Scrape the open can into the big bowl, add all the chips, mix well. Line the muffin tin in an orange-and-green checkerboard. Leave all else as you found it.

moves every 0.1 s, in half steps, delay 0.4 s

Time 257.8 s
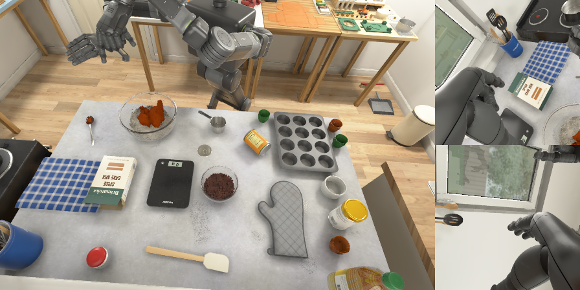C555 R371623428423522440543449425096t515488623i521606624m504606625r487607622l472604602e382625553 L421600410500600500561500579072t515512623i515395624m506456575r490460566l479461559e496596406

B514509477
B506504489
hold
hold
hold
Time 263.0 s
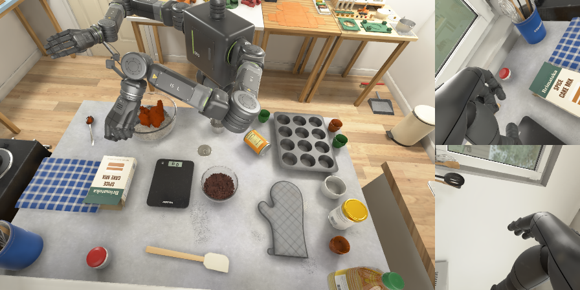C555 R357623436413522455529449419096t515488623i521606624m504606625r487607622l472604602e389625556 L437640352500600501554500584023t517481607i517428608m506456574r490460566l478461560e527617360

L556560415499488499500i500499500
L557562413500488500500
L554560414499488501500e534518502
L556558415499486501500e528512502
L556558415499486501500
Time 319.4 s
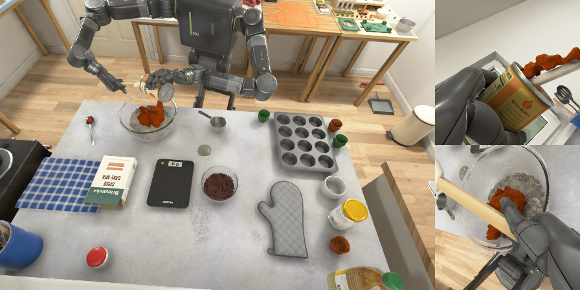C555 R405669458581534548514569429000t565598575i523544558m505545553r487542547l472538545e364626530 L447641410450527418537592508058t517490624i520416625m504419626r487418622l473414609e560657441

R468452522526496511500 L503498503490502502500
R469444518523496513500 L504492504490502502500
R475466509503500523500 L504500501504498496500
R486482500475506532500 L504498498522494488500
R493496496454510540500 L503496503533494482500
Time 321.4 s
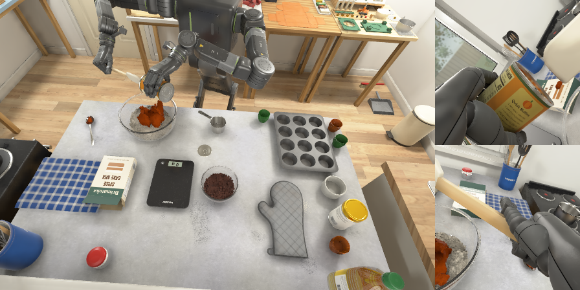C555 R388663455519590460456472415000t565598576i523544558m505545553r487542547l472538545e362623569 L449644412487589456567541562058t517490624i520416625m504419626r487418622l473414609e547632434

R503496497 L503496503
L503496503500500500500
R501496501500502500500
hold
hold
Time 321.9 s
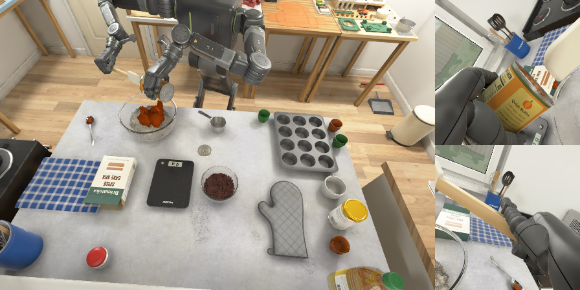C555 R387663453507582444458451424000t565598576i523544558m505545553r487542547l472538545e362625570 L449644412495594466568529568058t517490624i520416625m504419626r487418622l473414609e544628433

hold
hold
hold
R509498505518496487500 L503496500487502507500
R517498511533494474500 L504496498476504513500
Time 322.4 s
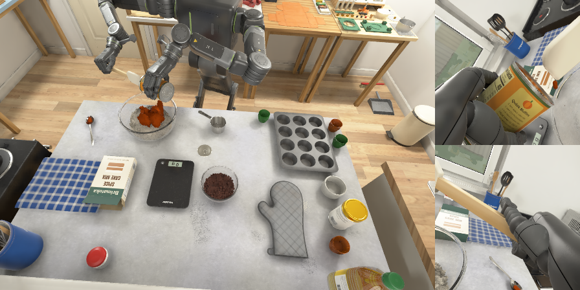C555 R386662453506582444457451424000t565598576i523544558m505545553r487542547l472538545e362625570 L449644412495594466568529568058t517490624i520416625m504419626r487418622l473414609e544628433

R522494512544492465500 L506496500469504518500
R522494512547490465500e498476473 L504496501465504519500
R520492511550490462500e497472462 L501498501464506521500
R519490509553490462500 L501498501464508521500
R528492505554488460500 L503500500464508521500
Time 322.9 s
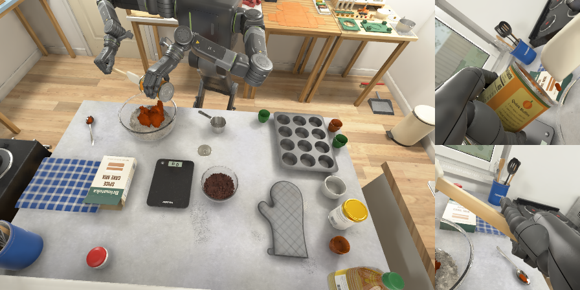C555 R389663455520589460454472416000t565598576i523544558m505545553r487542547l472538545e362623568 L449643411487588454567542562058t517490624i520416625m504419626r487418622l473414609e547631434

R546486492554488457500 L503492500461508521500
R562486484552488456500 L501494501461508521500e524538509
R565482481552488456500 L503494500460508520500
R560478483552486456500e517482400 L503494503461508518500
R556472481552486456500 L503492503460508520500
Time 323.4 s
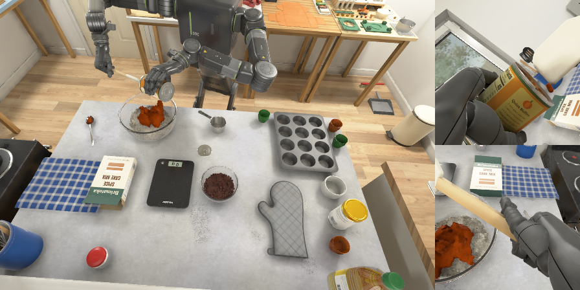C555 R396661457552585502462525411000t565598576i523544558m505545553r487542547l472538545e361617554 L448642411470566431560569540058t517490624i520416625m504419626r487418622l473414609e554640435

R553468481548486460500 L501492501462508519500
R548462482543488466500 L501496501468508516500
R543456480539488471500 L501496501472508515500e510528512
R538454481536490473500 L504496501475508518500
R535460481529492478500 L504496501479506513500
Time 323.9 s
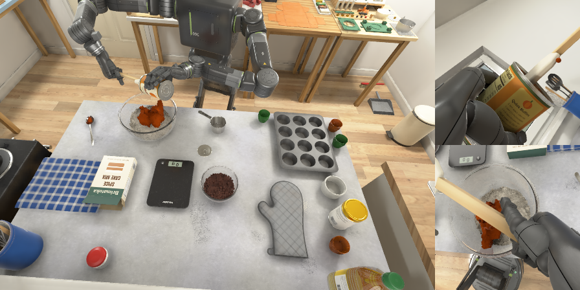C555 R411655453575552541489571430000t565598576i523544558m505545553r487542547l472538545e365614529 L447640410456534417548587510058t517490624i520416625m504419626r487418622l473414609e559651438

R526476486515496487500 L503498503487504507500
R520488494503496494500
R513494501499496499500
R510502504496496502500 L502498504501500499500
R511516505493496504500 L503498500504498498500
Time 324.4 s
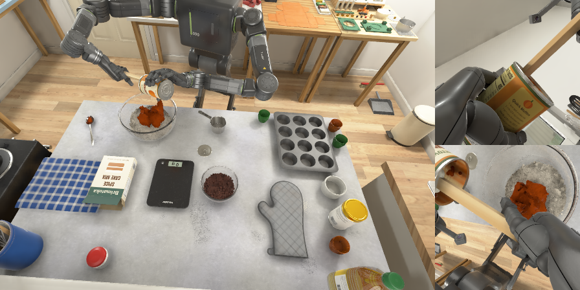C555 R420645449579523557510587452000t565598576i523544558m505545553r487542547l472538545e373614512 L447639410449513415538592491058t517490624i520415624m504419626r487418622l473413609e561656441

R514526508490498507500 L503498500506498497500
R516532507492498509500 L501496501506498497500
R513530504485502513500 L501496501510498495500
R508526500471506525500e485484530 L503496500520496491500e494476489
R504520498460508534500e481472543 L501498501528494485500
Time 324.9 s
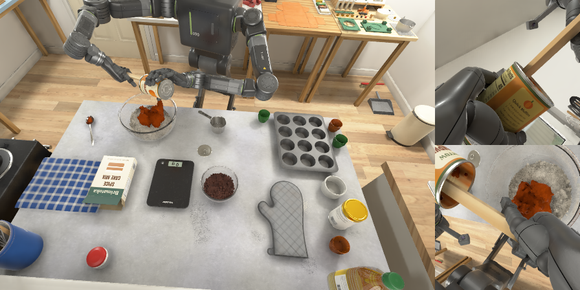C555 R422648449577526558508586450000t565598575i523544558m505545553r487542547l472538545e373614512 L447639410450515415539592493058t517490624i520415625m504419626r487418622l473413609e561656441

R500516497454510540500 L503498503532492481500
R498516493454510540500 L503498503535492481500
R495516490454510540500 L501500501535492481500
R495516487454510540500 L501498501533492482500
R494512486453510541500 L501498501533492482500
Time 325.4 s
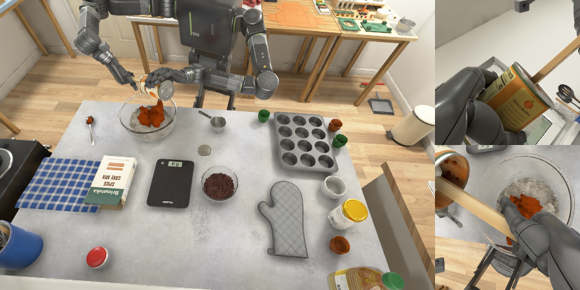C555 R423655448573553542488571431000t566598575i523544558m505545553r487542547l472538545e369611521 L447640410455534417547587511058t517490624i520416625m504419626r487418622l473413609e559651439

R493510487453510541500e495482528 L503498503533494482500e480456486
R491508486454508540500e498484520 L503498503533494482500
R491506486456508538500 L504498504533494482500
R491504483456510538500 L503496503533494482500
R490504482456510538500 L503498503535494481500
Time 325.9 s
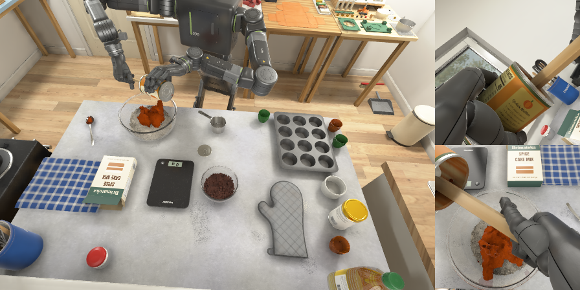C555 R420660443554584508463532413000t566597575i523544558m505545553r487542547l472538545e366608530 L448642410468563429558572538058t517490624i520416625m504419626r487418622l473414609e554642436

R487502482456510538500 L503498503532494481500
R487498482456510538500 L504498504532494481500
R487496482457512537500e501522482 L504498504531496482500
R487492482457512537500 L504496504532496484500
R485490483457512537500 L504498504532496484500
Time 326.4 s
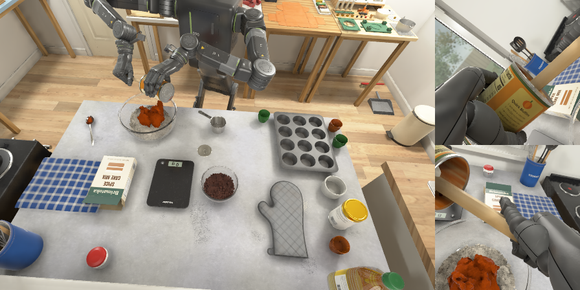C555 R416661437526592470454485412000t566597575i523544558m505545553r487542547l472538545e364610534 L449644411483584449565549558058t517490624i520415625m504419626r487418622l473414609e549634434

R485488483457512537500 L503496503531494482500
R485488483457512537500 L503498503531494482500e466472501
R485486483457512534500 L503498503531494482500
R487484485457512534500e510528466 L503498503532496484500
R487486493467508526500 L504500504526498486500
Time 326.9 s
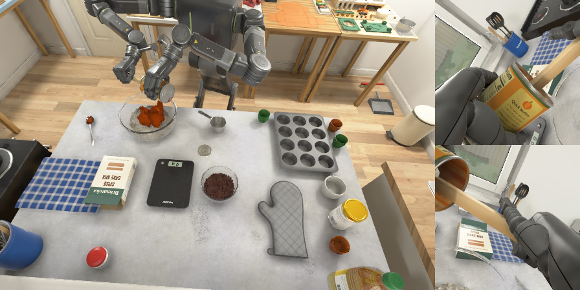C555 R412658432498577437461441429000t566597576i523544558m505545553r487542547l472538545e364617530 L449644412498596473568521570058t517490624i520415625m504419626r487417622l473413609e542628433

R486490509482502513500
R472494526496500502500 L504498504501498499500
R453500544500500500500
R435504554e479500593 Lt503460490r500505499l500502501
R427506557499502501500e483502602 L503498500501500499500
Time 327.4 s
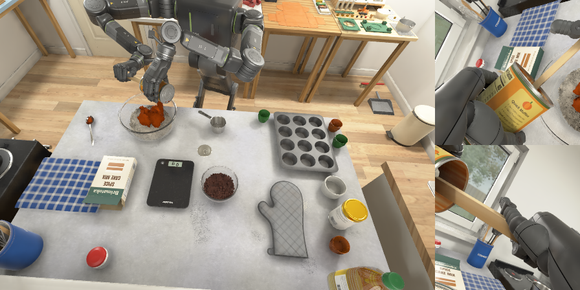C555 R408654429482553417475416452000t566597576i523544558m505545553r487542547l472538545e365623528 L450645413510599495568497573058t516490624i520415625m504419626r487417622l473413609e536624434

R427504554497502503500e488504606
R428506553e496508603
R438502543490502507500e499506579 L503500500507498496500
R458492521474504516500 L504498501519498488500
R479484502458504527500 L504496501528496482500
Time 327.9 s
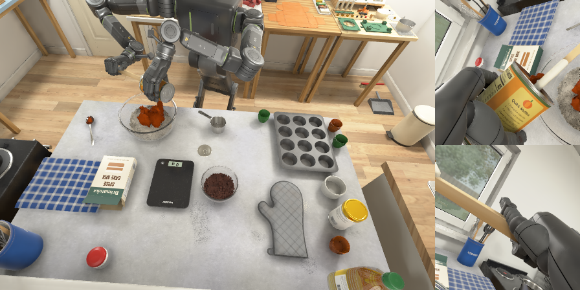C555 R393655442482552417475415453000t566597576i523544558m505545553r487542547l472538545e361624550 L450645414511599495567497574058t518490624i520415624m504419626r487418621l472413610e536624434

R490480493453506530500 L503496500532496478500e452470510
R491478495451506531500 L503498500532496478500t501460491l500501500e451460511
R493476499450506533500 L503498503533496476500e452454516
R497480503460504528500 L504496504528498482500
R502486504476502516500
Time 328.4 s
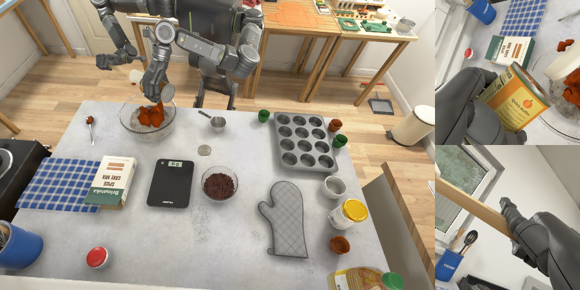C555 R382653446473528408489404474000t566597576i523544558m505545553r487542547l472538545e360628555 L451645414521597511564478573058t518490623i520415624m504419626r487418621l472413610e529621435

hold
hold
R504496501
hold
hold
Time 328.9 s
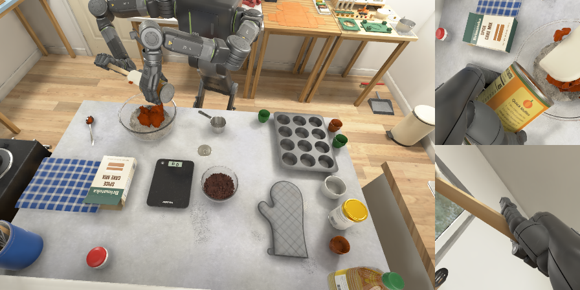C555 R380648446468498405506400500000t566597576i523544558m505545553r487542547l472538545e361631547 L451644415533590529559457568058t518490624i520415624m504419626r487418621l473413609e522615438

hold
Re500508506
Re502520516 Le500494503
Re501526523
Re502526521 L503496503500498500500
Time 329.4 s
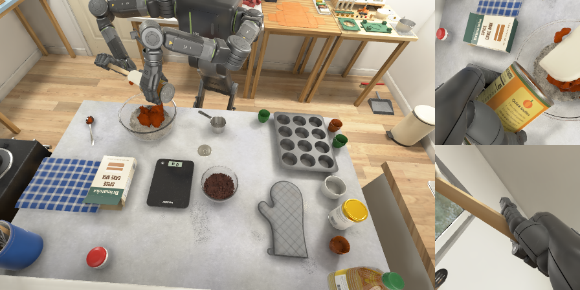C555 R381648446468498405506400500000t566597576i523544558m505545553r487542547l472538545e361631547 L451644415532590529559457568058t518490624i520415624m504419626r487418621l473413609e522615438

Re503528520
Re503528520
Re505528518 L503498500
Re505526518
Re505522515 Lt500460491r501505500l501502500
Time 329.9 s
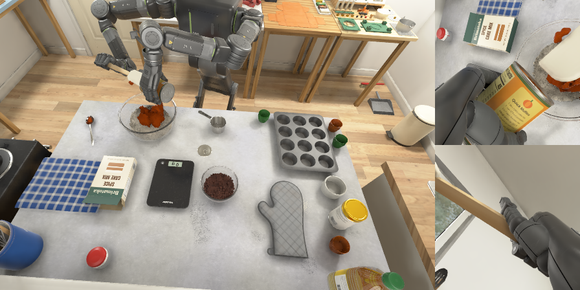C555 R381648446468498405506400500000t566597576i523544558m505545553r487542547l472538545e361637551 L451644415532590529559457569058t518490624i520415624m504419626r487418621l473413609e522614438

hold
hold
hold
hold
R528490485497504497500 L504498501501500501500
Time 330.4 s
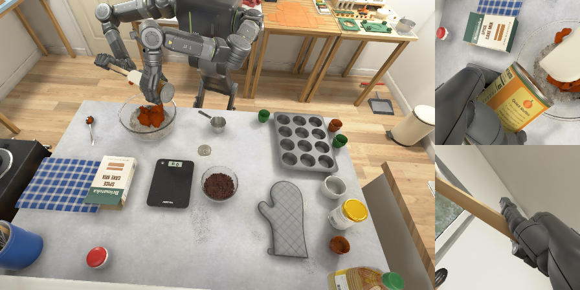C555 R381648446468498405506400500000t566597576i523544558m505545553r487542547l472538545e363643555 L451644415532590529559457569058t517490624i520415624m504419626r488418622l473413609e522614438

R551484466497506494500
R562482457497504494500 L504498501501500501500l499502501
R557482460
R550482465
R550482465499500499500
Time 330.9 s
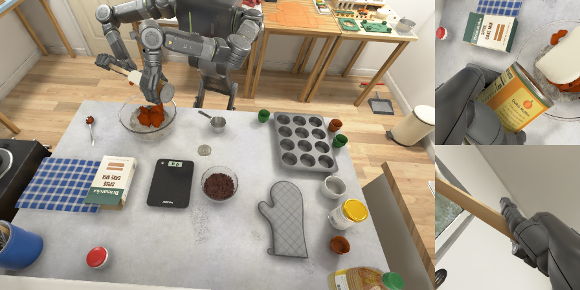C555 R385647443466497406505400501000t566597576i523544558m505545553r487542547l472538545e363645550 L451644415532590529559457568058t517490624i520415625m504419626r488418622l473413609e523614438

R560478454497502497500
R568476449e527522421
R555482456500502497500 Ll501501500
R535492472501504499500
R514504488506502497500 L502496504494502497500
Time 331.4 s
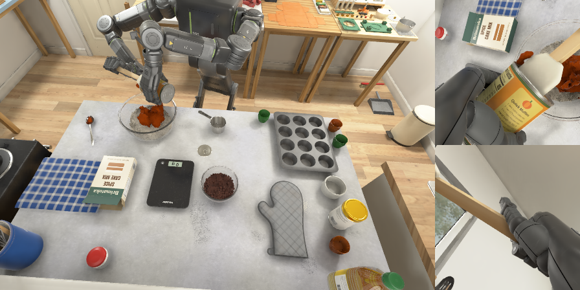C555 R397644432464497407503400502000t566597576i523544558m505545553r487542547l472538545e367652537 L451644415532590530559457568058t517490624i520416624m504419626r488418622l472413610e523614438

R503516497511498497500 L500492506487504496500
R500522497514496497500 L500490506483504495500
R503524494517494497500 L500490503483504495500
R504516490524490489500 L500490500477508495500t503460491r500505499l500503501
R502508486531486482500 L499488499470512499500
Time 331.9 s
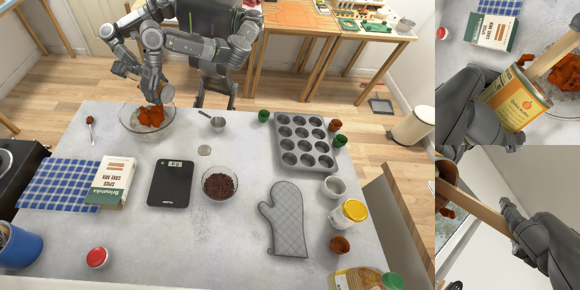C555 R405643425465500406503400499000t565598576i523543558m505545553r487542547l472538545e370653529 L451644415533591526559458569058t516490624i520416624m504419626r488417622l473412609e522614438

R502504483533484479500 L499486499466516501500
R502508486536482479500e485462513 L497486500468518505500t503460491l500501500
R500514492540484478500e481454518 L497490500469518512500
R499522501545484476500 L499496499472518521500
R499528507547484476500 L500500497474518525500
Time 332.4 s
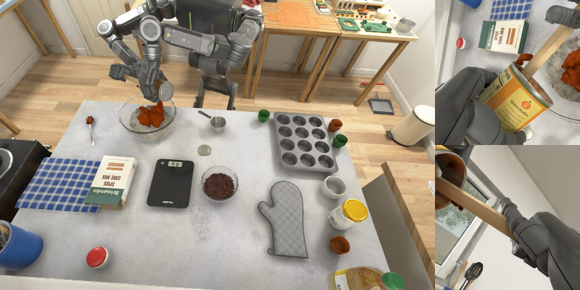C555 R405648422476522406492403479000t565598576i523544558m505545553r487542547l472538545e368650532 L451642413536593505563471572058t517490624i520416624m504419626r487418622l472413610e524612437

R498528511547484476500 L503498497477516528500
R499528516549484475500 L501498499477514530500
R499530518550484473500 L501500499478514529500
R501528520550482473500e495470514 L501500499477512530500e552528494
R502528521549482472500e493440510 L501500499477510530500t500460491l501501500
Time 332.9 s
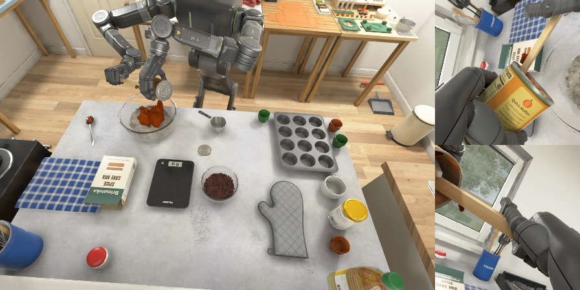C555 R404655422497557418477420445000t565598576i523544558m505545553r487542547l472538545e364640537 L449642412520596479575499566058t519490624i520415624m504419626r488418622l472414609e535615435

R504526525549482472500e495430506 L503500500478510532500
R504520528547484473500e496430502 L503500500478510532500
R506522528547482473500 L504502498478508532500
R507520531547484473500 L503502500478506532500
R502514535549484472500e501486493 L503500500478504532500
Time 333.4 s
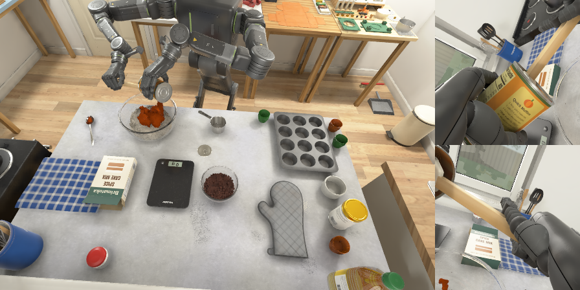C555 R405663428524582449469456416000t564598575i523544558m505545553r487542547l472538545e361627541 L448643411492591460577531555058t518490624i520416624m504419626r488418621l473414609e548623433

R501514542552484472500 L503502500477500533500
R500514547553482470500 L503502500474498536500
R501512548553480467500 L504504501473496535500
R501510548553478465500 L507500501470494532500
R501508545550478462500 L507498501467492529500
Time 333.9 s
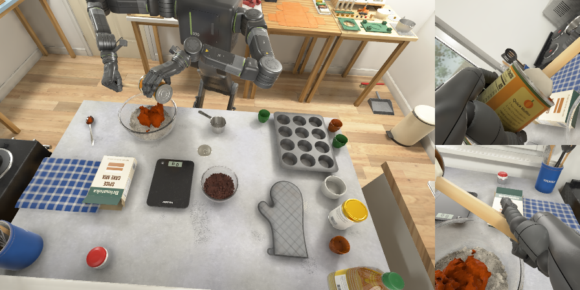C555 R406668437550585487473501404000t565598575i523544558m505545553r487542547l472538545e362621541 L447643410467577445567560543058t518490624i521416624m504419626r488418621l473414609e557635435

R501506545550478462500 L507498501464492527500
R503504547548480460500 L504496501462494522500e498556520
R501500542542486468500 L504496501468496516500
R498498534532492478500e505504483 L503496500475498512500
R495494526524494487500 L503496500480498509500
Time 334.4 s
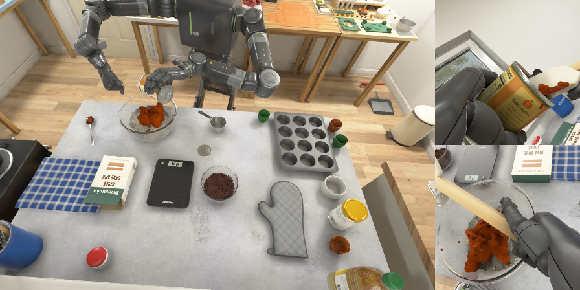C555 R406670450573561530495548413000t565598575i523544558m505545553r487542547l472538545e363624535 L447642410452549427547585526058t518490624i521416624m504419626r488418621l473414609e560653440

R495492520520494491500 L503496500483498506500
R494492521518494490500 L503494500485500505500
R491492521519496488500 L503496500486502503500e502502504
R482482525520496494500 L503496500486502503500
R475464523521496504500 L501496501487502502500
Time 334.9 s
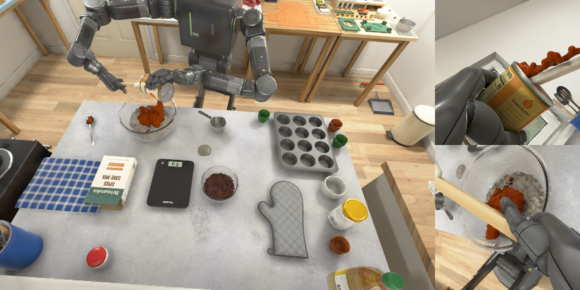C555 R405669458581535548512570429000t565598575i523544558m505545553r487542547l472538545e364625530 L447641410449527418537593507058t518490624i520416624m504419626r488418621l473414609e560661442

R469452521523496511500 L503498503490502502500
R469448518523496513500 L503496503493502502500
R475464509501502523500 L504496501504498496500
R486484500473508535500 L503498500522494488500
R493498496455512542500 L503496503535492481500e491462480
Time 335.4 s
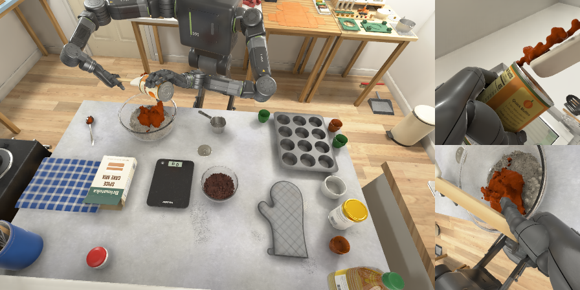C555 R400663464580523555515581444000t565598576i523544558m505545553r487542547l472538545e364623529 L447640410447517417535593496058t518490624i520416624m504419626r488418621l473414609e560661443

R494500495448512544500 L503498506539494479500
R494500495446514543500 L504500504538494478500
R496500493447514541500 L504502501538494478500
R494500492447516541500 L503500500539494476500e484444476
R494500492447514541500 L504500501538496478500
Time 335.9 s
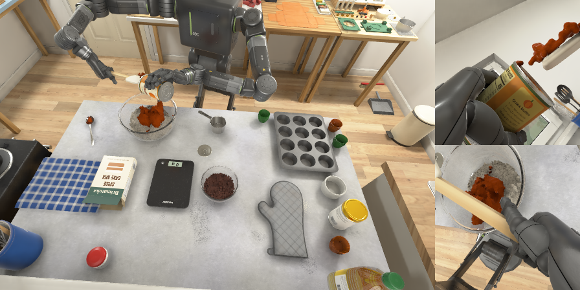C555 R395660463572555542489569429000t565598576i523544558m505545553r487542547l472538545e362618539 L447641410453537419545588514058t518490624i520416624m504419626r488418621l473414609e559656441

R493502490445514541500 L504498501537494475500
R493500490446514540500 L504498504536494476500
R491500489446514540500 L503498506536492476500
R493498487446512540500 L503498503536492476500
R493498487449510537500 L503498503535492478500
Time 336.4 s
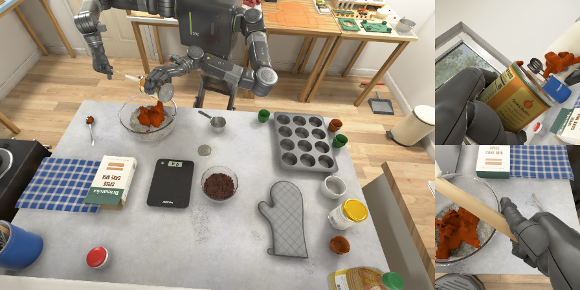C555 R392663459548588502462523411000t565598576i523544558m505545553r487542547l472538545e361620558 L448643410468568434559569542058t518490624i520416624m504419626r488418621l473414609e555644436

R491496489451510534500 L504498501533494479500e473460494
R493494490457510528500 L506500503528494482500
R498494490465506522500 L506496503521496487500
R501494493478504515500 L504498504514498491500
hold
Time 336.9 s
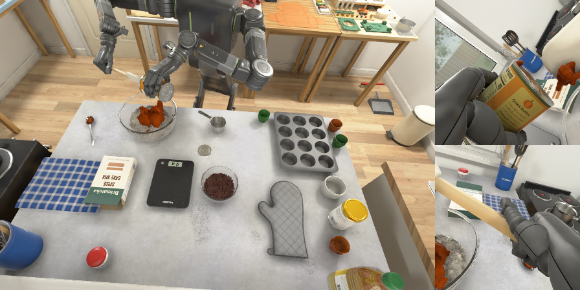C555 R388663455517590459454471416000t565598576i523544558m505545553r487542547l472538545e362624568 L449644412487589457567540562058t518490624i520416624m504419626r488418621l473414609e547634434

hold
R503496500499502501500
hold
hold
hold
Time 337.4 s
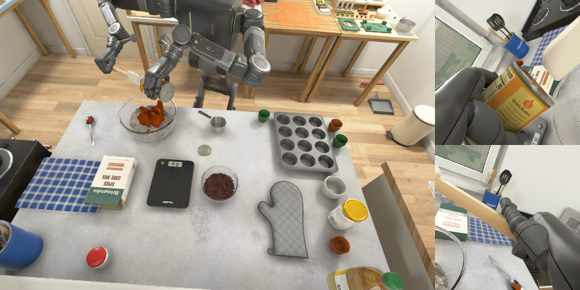C555 R387662452506583444455452424000t565598576i523544558m505545553r487542547l472538545e362625569 L449644412494594467568528567058t518490624i520416624m504419626r488418621l473414609e544631434

hold
R507498507517496485500 L503496500487502507500
R514498511533494471500 L503496500476504516500
R519494512546492463500e498478484 L503496500467504521500e520518502
R522494512548490463500 L503496500467506521500
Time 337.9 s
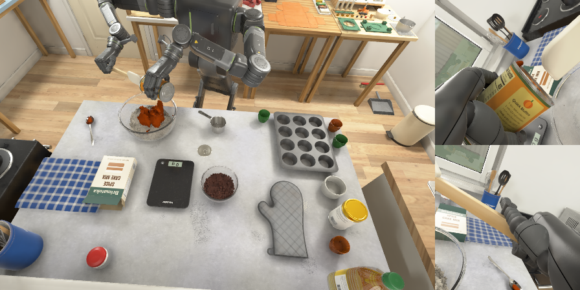C555 R387662452505583444455451425000t565598576i523544558m505545553r487542547l472538545e362625569 L449644412494594467568528567058t518490624i520416624m504419626r488418621l473414609e544631434

R520492511551490463500 L503496500465506522500
R520492511554490460500 L503496500465508522500
R530490503555488459500 L501496501462508522500
R546488492552488456500 L501496501461508521500
R562484481551486457500 L501496501460508520500
